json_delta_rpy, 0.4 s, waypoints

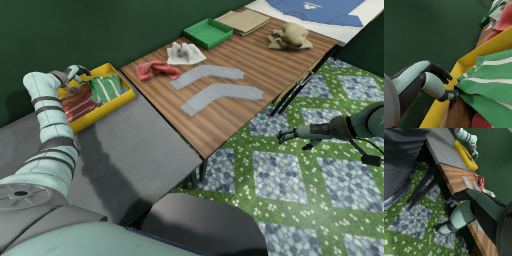R 426 -240 842, 0 -1 -100, 15 99 -1, 61, tips 13 3 105, 18 77 106, 4 77 105. L 574 665 847, 46 6 -89, -88 -12 -46, 27, tips 13 -20 104, 18 -59 105, 3 -59 105. Base. Head 14 49. Camera 169 20 1286, 48 16 -86, 24 -97 -5

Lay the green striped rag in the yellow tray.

{"right": {"position": {"x": -0.1, "y": -0.1, "z": 0.0}, "thumb": {"thumb_x": 0.0, "thumb_y": 0.1, "thumb_z": -0.2}, "index": {"index_x": 0.0, "index_y": -0.7, "index_z": 0.1}, "middle": {"middle_x": 0.0, "middle_y": -0.2, "middle_z": 0.0}}, "left": {"position": {"x": -42.5, "y": 1.5, "z": 38.4}, "rotation": {"roll": -0.8, "pitch": 5.9, "yaw": -2.1}, "thumb": {"thumb_x": 0.0, "thumb_y": -0.1, "thumb_z": 0.0}, "index": {"index_x": 0.1, "index_y": -0.7, "index_z": 0.0}, "middle": {"middle_x": 0.0, "middle_y": -0.2, "middle_z": -0.6}}, "head": {"pan": -0.1, "tilt": 0.0}}
